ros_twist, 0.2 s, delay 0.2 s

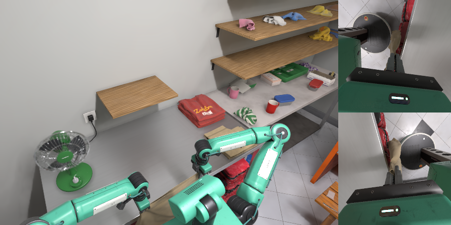R 328 -195 1006, -1 0 -100, -100 -6 1, 3. L 301 153 1007, 0 0 -100, 100 7 0, 3. Base. Camera -207 284 1974, 70 -38 -61, -47 -88 1

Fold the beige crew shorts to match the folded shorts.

right_twist: {linear: {x: 0.000, y: 0.000, z: 0.000}, angular: {x: 0.00, y: 0.00, z: 0.00}}
right_gripper: {position: 0.000}
left_twist: {linear: {x: 0.000, y: 0.000, z: 0.000}, angular: {x: 0.00, y: 0.00, z: 0.00}}
left_gripper: {position: 0.001}
cmd_vel: {linear: {x: 0.000, y: 0.000}, angular: {z: 0.00}}
